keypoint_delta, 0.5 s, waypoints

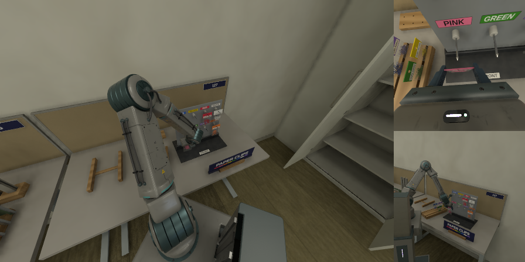R -63 641 581, -24 81 53, 91 1 41, 64. Base. Head -69 43. Camera 787, 0 68 73, 100 0 0

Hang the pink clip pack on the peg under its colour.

R493486511506501502498501497 B500500500 E501500
